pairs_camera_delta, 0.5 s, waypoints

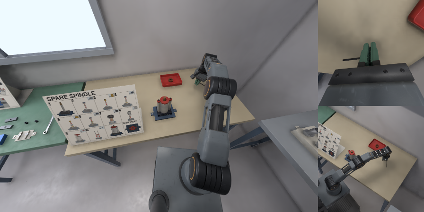R 297 -180 821, -10 59 80, -70 -62 36, 4. Base. Head 5 54. Camera 633, 0 -59 -81

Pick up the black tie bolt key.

position x=-72 y=+23 z=-105 rotation rx=+2.4 ry=-31.9 rz=+3.2 grip=-4 | base forward=+0 left=+0 turn_left=+0.0
